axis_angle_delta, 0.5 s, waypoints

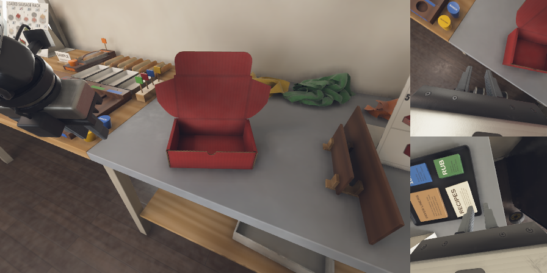R 96 -815 85, -7 -16 -98, -91 42 0, 22. L 382 225 161, 43 0 -90, -1 -100 0, 30. Base. Head 2 41. Camera 124 3 381, 75 3 -66, 4 -100 0

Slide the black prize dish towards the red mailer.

right position: -0.1 -0.1 -1.6; rotation: -0.81 0.42 -0.40 1.1; gripper: 1.8
left position: -0.2 0.2 0.1; rotation: -0.38 0.92 -0.07 0.5
